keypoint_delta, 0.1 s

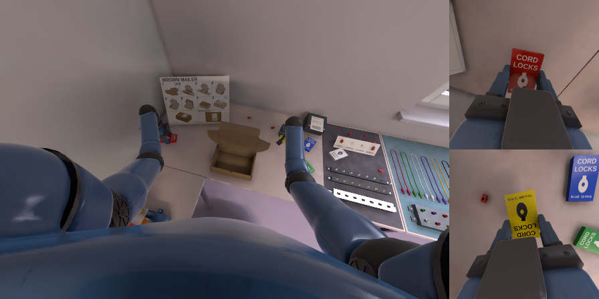R 374 783 549, 20 93 32, 84 0 -54, 57. L -345 787 544, 15 99 0, 0 0 -100, 57. Base. Camera 851, 0 86 50, 100 0 0

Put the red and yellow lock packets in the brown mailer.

R486492460499501496495501506 L500500500500499504500499495 B500500500
